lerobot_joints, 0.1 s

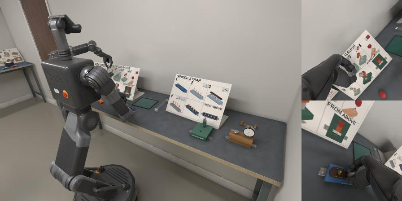R joints 25 4 -64 109 -13 -110 76, 355 22 41, 0 0 -100, 95 -32 0, 9, tips 15 33 124, 24 56 125, 6 58 126, -10 42 56, -22 42 51. L joints 94 63 -81 112 75 -70 36, 482 253 300, 1 -1 -100, -96 27 -1, 7, tips 15 -34 125, 24 -54 125, 6 -57 125, -10 -43 56, -22 -42 51. Torso joints 389. Base. Camera -498 -951 699, 70 55 -45, 58 -81 -7
{"right_j1.pos": 25.2, "right_j2.pos": 4.0, "right_j3.pos": -63.7, "right_j4.pos": 108.6, "right_j5.pos": -13.2, "right_j6.pos": -109.8, "right_j7.pos": 75.9, "right_grip.pos": 9, "right_thumb_x.pos": 14.5, "right_thumb_y.pos": 33.2, "right_thumb_z.pos": 124.2, "right_index_x.pos": 24.2, "right_index_y.pos": 56.3, "right_index_z.pos": 125.4, "right_middle_x.pos": 6.4, "right_middle_y.pos": 57.9, "right_middle_z.pos": 125.6, "right_ring_x.pos": -10.0, "right_ring_y.pos": 42.0, "right_ring_z.pos": 56.0, "right_little_x.pos": -22.0, "right_little_y.pos": 42.0, "right_little_z.pos": 50.9, "left_j1.pos": 94.5, "left_j2.pos": 63.3, "left_j3.pos": -81.4, "left_j4.pos": 111.9, "left_j5.pos": 75.5, "left_j6.pos": -69.5, "left_j7.pos": 35.7, "left_grip.pos": 7, "left_thumb_x.pos": 14.8, "left_thumb_y.pos": -33.9, "left_thumb_z.pos": 124.7, "left_index_x.pos": 23.8, "left_index_y.pos": -54.2, "left_index_z.pos": 125.5, "left_middle_x.pos": 6.1, "left_middle_y.pos": -56.8, "left_middle_z.pos": 125.0, "left_ring_x.pos": -9.8, "left_ring_y.pos": -43.0, "left_ring_z.pos": 55.6, "left_little_x.pos": -21.8, "left_little_y.pos": -42.0, "left_little_z.pos": 51.0, "t1.pos": 388.9, "forward.pos": 0.0, "left.pos": 0.0, "turn_left.pos": 0.0}

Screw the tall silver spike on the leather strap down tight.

{"right_j1.pos": 25.8, "right_j2.pos": 5.0, "right_j3.pos": -63.7, "right_j4.pos": 110.2, "right_j5.pos": -11.7, "right_j6.pos": -109.0, "right_j7.pos": 73.6, "right_grip.pos": 14, "right_thumb_x.pos": 14.6, "right_thumb_y.pos": 30.7, "right_thumb_z.pos": 124.2, "right_index_x.pos": 24.2, "right_index_y.pos": 58.9, "right_index_z.pos": 125.4, "right_middle_x.pos": 6.4, "right_middle_y.pos": 61.0, "right_middle_z.pos": 125.6, "right_ring_x.pos": -10.5, "right_ring_y.pos": 41.5, "right_ring_z.pos": 56.6, "right_little_x.pos": -21.4, "right_little_y.pos": 41.5, "right_little_z.pos": 51.1, "left_j1.pos": 94.5, "left_j2.pos": 63.3, "left_j3.pos": -81.4, "left_j4.pos": 111.9, "left_j5.pos": 75.5, "left_j6.pos": -69.5, "left_j7.pos": 35.8, "left_grip.pos": 0, "left_thumb_x.pos": 16.2, "left_thumb_y.pos": -42.8, "left_thumb_z.pos": 122.4, "left_index_x.pos": 22.2, "left_index_y.pos": -48.4, "left_index_z.pos": 123.5, "left_middle_x.pos": 5.8, "left_middle_y.pos": -53.5, "left_middle_z.pos": 123.7, "left_ring_x.pos": -10.0, "left_ring_y.pos": -42.4, "left_ring_z.pos": 56.2, "left_little_x.pos": -21.4, "left_little_y.pos": -42.0, "left_little_z.pos": 51.0, "t1.pos": 388.9, "forward.pos": -0.1, "left.pos": 0.0, "turn_left.pos": 0.0}
